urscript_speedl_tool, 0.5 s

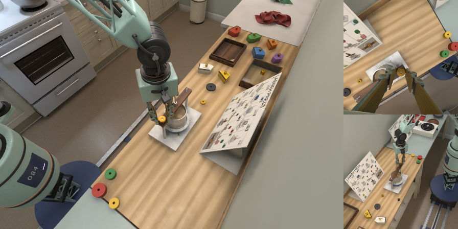R -59 616 403, 0 100 0, -96 0 -27, 37. Base. Camera 1626, -3 83 56, 100 3 0

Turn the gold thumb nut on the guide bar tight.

speedl(in_tool([0.000, 0.000, 0.000, 0.00, 0.00, -1.51]), a=5)
rq_move(201)
set_base([0.000, 0.000, 0.000])
